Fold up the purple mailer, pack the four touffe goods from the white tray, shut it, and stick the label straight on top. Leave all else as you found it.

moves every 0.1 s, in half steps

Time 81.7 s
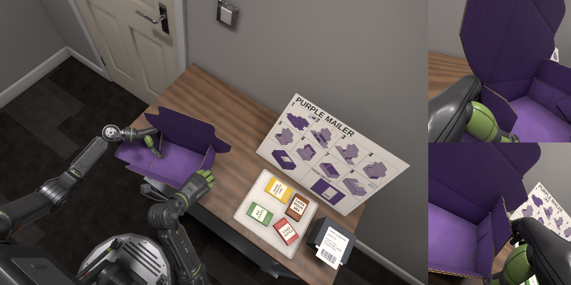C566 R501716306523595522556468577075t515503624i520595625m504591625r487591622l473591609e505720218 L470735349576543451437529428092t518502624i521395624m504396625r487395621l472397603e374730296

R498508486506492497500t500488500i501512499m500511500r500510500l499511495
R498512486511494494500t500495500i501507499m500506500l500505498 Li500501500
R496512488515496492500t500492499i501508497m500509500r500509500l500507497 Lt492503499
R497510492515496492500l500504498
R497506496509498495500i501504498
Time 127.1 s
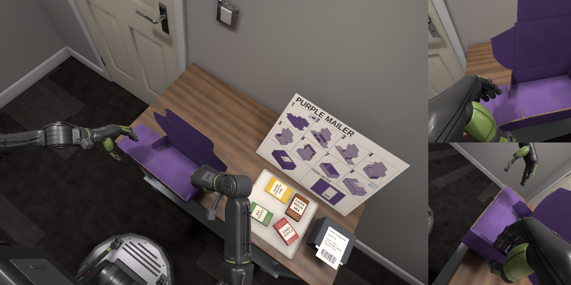C566 R504717305498600502417497556024t516528624i521565626m504567626r488566621l473569609e525688222 L435714337546585475451501413074t515498624i521409626m504409625r488408622l472407608e326689317

R501510496i500511501
R499500496m499502501
R496488499m500501501
R488476504t499492501i500502499m500509501r500508500l500507500
R464470515500504498500t499483501i500508499m500516499r500516500l500517500
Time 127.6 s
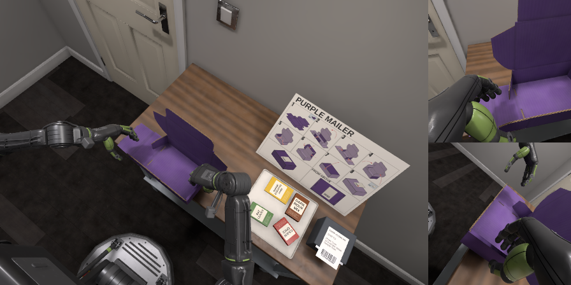C566 R503715306499600500417499556032t515527624i521576627m504571627r488568621l473570609e525687223 L436714338546585475451501413074t515498624i521409626m504409625r488408622l472407608e326689317

R438474529502508498500m500513499r500515500
R417486538502508498500t500489500r500511500
R407498540500506500500l500503500e472498546
R406512536
R413522529
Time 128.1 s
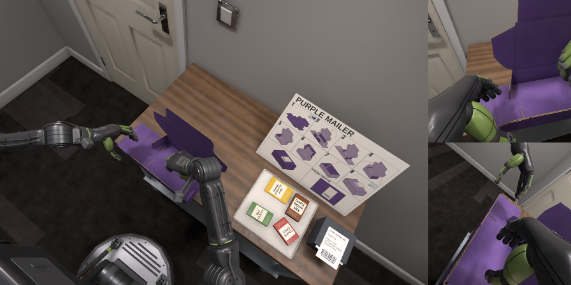C566 R481713316500600499420500560058t515511625i521584626m504584626r488584622l473586609e519686234 L435714338546585475451501413074t515498624i521409626m504409625r488408622l472407608e326688317

R433536514502500500500
R455542498
R474538490
R486528486500498500500
R491516483500496500500
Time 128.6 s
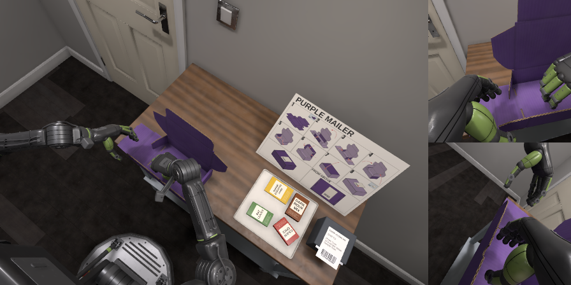C566 R469723317500600500420501560058t515510625i521584626m504584626r488584622l473586609e515692236 L436714337546585475451501413074t515498624i521409626m504409625r488408622l472407608e326688317

R493504483
R494500485500496502500
R496500484500496500500
R496498486500496500500i500499500
hold
